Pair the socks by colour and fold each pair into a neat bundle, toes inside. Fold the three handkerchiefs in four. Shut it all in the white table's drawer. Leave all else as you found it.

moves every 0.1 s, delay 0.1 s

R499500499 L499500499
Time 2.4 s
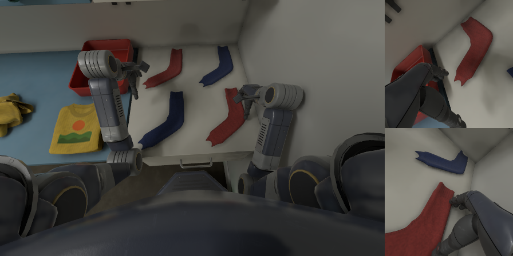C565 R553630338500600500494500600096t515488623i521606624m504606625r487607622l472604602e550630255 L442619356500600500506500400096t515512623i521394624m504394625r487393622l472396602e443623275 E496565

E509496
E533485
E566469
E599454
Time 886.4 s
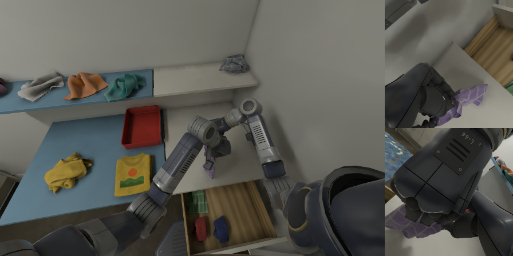C552 R523643342485599505402486483000t519544623i520559624m508553626r487550621l473552609e572623278 L527643323480597516402481496000t513467624i517453624m504454626r488453622l473451609e467623264 E490552

R517501506500502500500 L517500505500502500500
R517501506500502500500 L515501506500502500500
R515501506500503500500 L512502506501503499500
R512503505500503499500 L509503505501503499500
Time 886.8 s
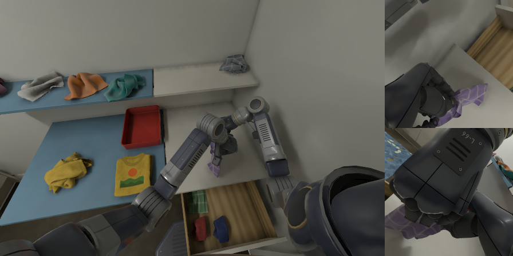C552 R529644345485599505402486486000t519544623i520559624m508553626r487550621l473552609e574622279 L533644326480597516402480498000t513467624i517453624m504454626r488453622l473451609e470619268 E490552

R508503505501502499500 L506503504500502500500
R505504505501502500500 L504503504500502500500
R503505504500503500500 L501504504501503500500
R500506503499504500500 L498505503501503499500
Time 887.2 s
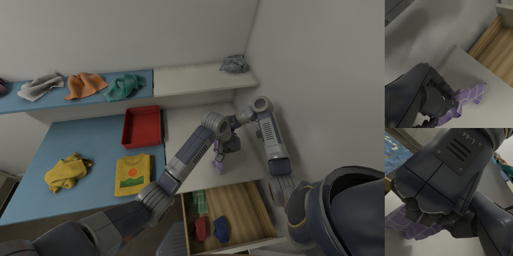C552 R535645348486599506401486490000t519544623i520559624m508553626r487550621l473552609e575622279 L537645329481597517402481503000t513467624i517453624m504454626r488453622l473451609e472617270 E490552

R497506502499504500500 L495506502500504499500
R496506501499503500500 L493507501500504500500
R496506501500503500500 L493506501500503500500
R497504500 L495504499
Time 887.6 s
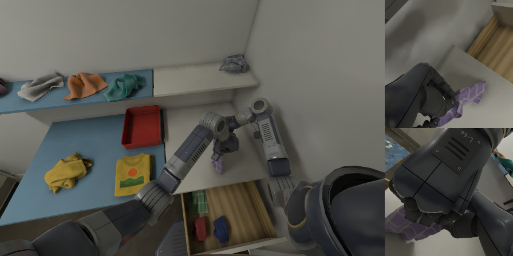C552 R534648350486599505401486496000t519544623i520559624m508552626r487550621l473552609e574622279 L536648331483597519402481508000t513467624i517453624m504454626r488453622l473451609e471617271 E490552

hold
hold
R499499498
hold
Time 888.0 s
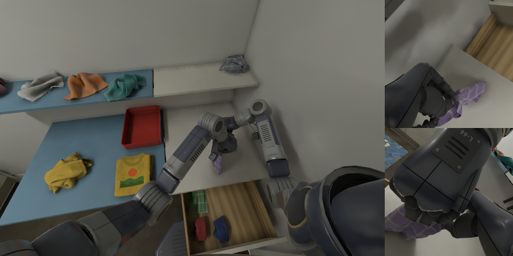C552 R534649350486599505401486497000t519544623i520559624m508552626r487550621l473552609e574623278 L535649331483597519402481509000t513467624i517453624m504454626r488453622l473451609e471617270 E490552

hold
hold
R499499498
hold
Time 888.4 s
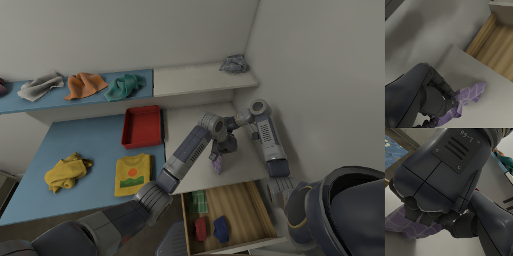C552 R534649350486599505401486497000t519544623i520559624m508552626r487550621l473552609e574623278 L535649331483597519402481509000t513467624i517453624m504454626r488453622l473451609e471617270 E490552

hold
hold
R497500498 L496500499500499499500
R495500498499501499500 L494501499500498498500
R493500498 L492501499500498496500
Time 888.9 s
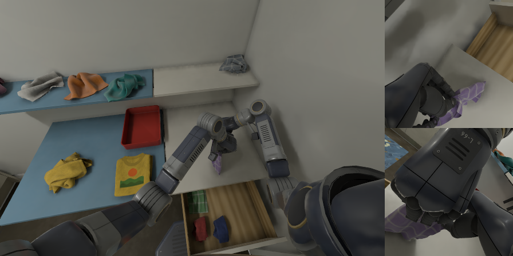C552 R533649350486599505401486498000t519544623i520559624m508552626r487550621l473552609e574623278 L534649331484597519402482508000t513467624i517453624m504454626r488453622l473451609e470618270 E490552

R491500499 L490500499500498495500
R490501498501501500500 L489501498500497495500
R490502498501502499500 L488502498500496494500
R490502498500502499500 L488502498500496495500
